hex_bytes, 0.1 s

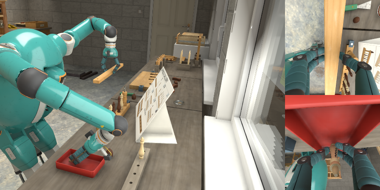R -222 557 794, -68 71 21, -30 -1 -95, 11, tips 0 -14 144, 12 14 146, -12 14 146. L -175 387 1440, 1 100 1, 97 -1 -23, 30, tips 0 22 144, 12 -25 146, -12 -25 146. Base. Camera 594, 2 35 94, 100 -6 0

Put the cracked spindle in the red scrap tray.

800800800800800800FFF8007B281A80084E81B80084E81A800800800800800800E21800800800800800800800800800800800800
